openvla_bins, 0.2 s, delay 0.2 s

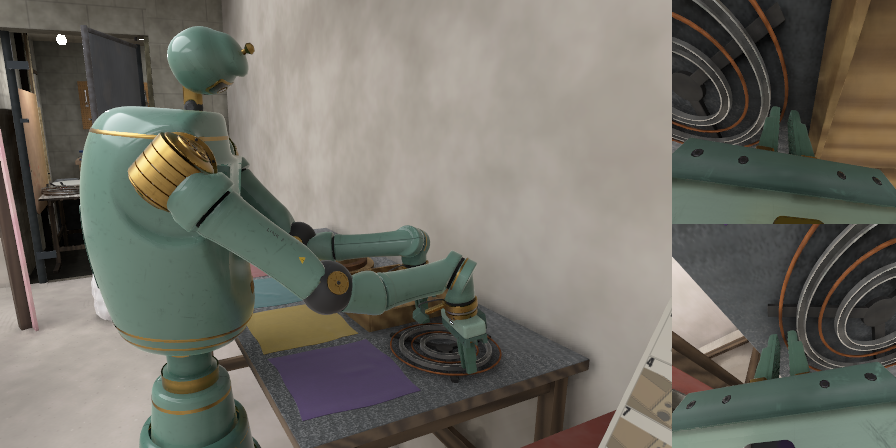R 280 296 988, 19 95 25, -20 -21 96, 12. L 230 243 1230, 19 95 25, -21 -21 95, 13. Base. Camera 540, -1 -98 -22

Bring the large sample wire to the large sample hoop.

128 130 128 127 128 127 28 127 130 129 128 128 128 29 128 128 128
